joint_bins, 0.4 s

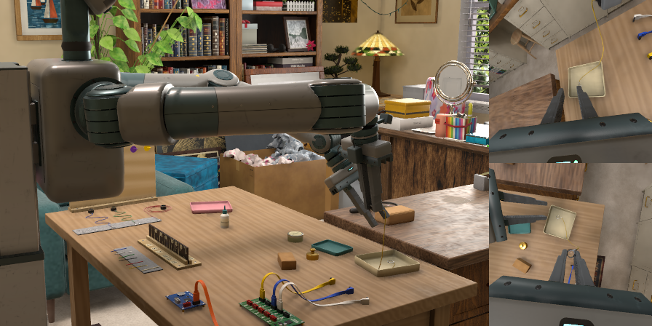R joints 96 39 -99 93 -95 77 -131, 705 -230 201, 20 2 -98, 10 -99 0, 18. L joints 91 5 -116 62 99 -30 144, 814 -109 120, 39 -47 -79, -91 -6 -41, 32. Torso joints 719. Base. Camera -235 -1509 630, 41 89 -20, 91 -42 0

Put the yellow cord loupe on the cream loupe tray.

122 91 132 71 133 127 108 2 153 155 128 158 132 103 124 64 128 128 128 128
